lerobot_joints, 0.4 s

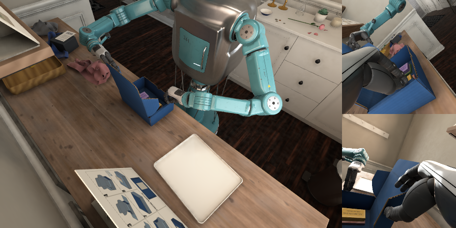R joints 67 44 -55 80 137 -61 -52, 531 -122 1005, -17 67 -72, 37 72 59, 48, tips 15 16 124, 21 78 126, 4 79 125. L joints 35 49 -36 115 96 -58 -48, 410 116 889, 5 -37 -93, -11 92 -38, 0, tips 13 -48 122, 21 -50 125, 4 -49 124. Torso joints 268. Base. Camera 836 536 1575, -43 -42 -80, -72 69 3
{"right_j1.pos": 66.8, "right_j2.pos": 44.4, "right_j3.pos": -54.5, "right_j4.pos": 80.3, "right_j5.pos": 136.9, "right_j6.pos": -60.6, "right_j7.pos": -52.0, "right_grip.pos": 50, "right_thumb_x.pos": 15.3, "right_thumb_y.pos": 15.9, "right_thumb_z.pos": 123.7, "right_index_x.pos": 21.0, "right_index_y.pos": 78.2, "right_index_z.pos": 125.8, "right_middle_x.pos": 3.8, "right_middle_y.pos": 78.9, "right_middle_z.pos": 125.4, "left_j1.pos": 34.8, "left_j2.pos": 49.3, "left_j3.pos": -35.8, "left_j4.pos": 115.4, "left_j5.pos": 96.5, "left_j6.pos": -57.6, "left_j7.pos": -48.2, "left_grip.pos": 0, "left_thumb_x.pos": 13.4, "left_thumb_y.pos": -48.2, "left_thumb_z.pos": 122.0, "left_index_x.pos": 21.4, "left_index_y.pos": -50.0, "left_index_z.pos": 125.3, "left_middle_x.pos": 3.9, "left_middle_y.pos": -49.0, "left_middle_z.pos": 124.0, "t1.pos": 268.4, "forward.pos": 0.0, "left.pos": 0.0, "turn_left.pos": 0.0}

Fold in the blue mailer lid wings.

{"right_j1.pos": 53.8, "right_j2.pos": 46.2, "right_j3.pos": -46.6, "right_j4.pos": 88.3, "right_j5.pos": 142.7, "right_j6.pos": -47.3, "right_j7.pos": -48.0, "right_grip.pos": 50, "right_thumb_x.pos": 17.1, "right_thumb_y.pos": 16.2, "right_thumb_z.pos": 124.4, "right_index_x.pos": 21.1, "right_index_y.pos": 77.4, "right_index_z.pos": 125.8, "right_middle_x.pos": 3.6, "right_middle_y.pos": 78.6, "right_middle_z.pos": 125.4, "left_j1.pos": 34.6, "left_j2.pos": 48.9, "left_j3.pos": -36.2, "left_j4.pos": 114.8, "left_j5.pos": 96.1, "left_j6.pos": -57.5, "left_j7.pos": -48.6, "left_grip.pos": 0, "left_thumb_x.pos": 19.1, "left_thumb_y.pos": -71.9, "left_thumb_z.pos": 109.4, "left_index_x.pos": 18.7, "left_index_y.pos": -30.6, "left_index_z.pos": 114.7, "left_middle_x.pos": 4.9, "left_middle_y.pos": -40.2, "left_middle_z.pos": 119.0, "t1.pos": 268.2, "forward.pos": 0.0, "left.pos": 0.0, "turn_left.pos": 0.0}
